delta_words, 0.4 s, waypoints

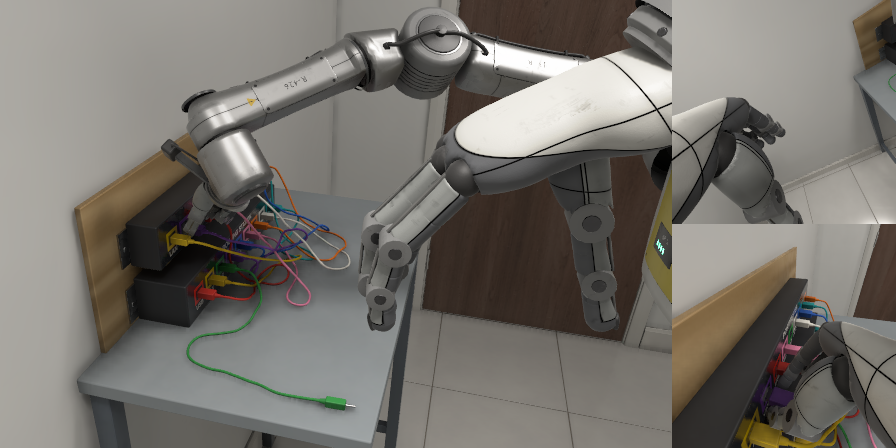R -211 444 844, -54 83 17, 26 -2 97, 13, tips 15 31 133, 16 71 135, 7 49 67, -11 47 60. L 97 189 285, 0 100 0, 100 0 -9, 104, tips 9 10 133, 25 -112 135, 6 -113 135, -11 -113 131. Base. Camera 585, 2 46 89, 100 -4 0

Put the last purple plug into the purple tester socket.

R right 24 down 1 near 6 tipnear 1 ccw 1 tipleft 1 close 1t500501500i500499500m500498505r500497506 L right 1 tipaway 0 B500500500
